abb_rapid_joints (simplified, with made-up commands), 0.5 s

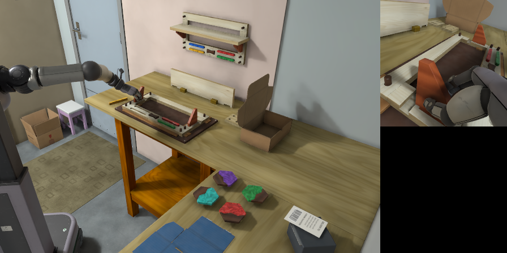R joints 130 83 21 88 -137 -75 163, 399 -616 936, 43 -39 -82, -64 -77 3, 12, tips 24 29 102, 18 54 107, 6 52 106, -11 50 102. Torso joints 826. Base. Camera -1220 -755 1728, 85 -8 -53, -9 -100 1
MoveAbsJ [130.3,82.6,21.0,87.6,-136.5,-75.2,163.0], v10, fine, tool0;
g_MoveTo 11.6;
Set_thumb [23.6,28.8,102.4];
Set_index [17.8,53.8,106.9];
Set_middle [6.3,52.2,106.0];
Set_ring [-10.6,49.9,102.2];
Set_torso [825.8];
Set_base [0.0,0.0,0.0];

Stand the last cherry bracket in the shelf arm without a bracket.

MoveAbsJ [119.5,68.6,26.0,66.7,-102.7,-76.8,137.3], v200, fine, tool0;
g_MoveTo 25.0;
Set_thumb [13.7,20.5,104.3];
Set_index [17.4,58.5,105.2];
Set_middle [3.7,57.3,105.0];
Set_ring [-10.5,57.5,102.1];
Set_base [0.0,-0.1,0.0];
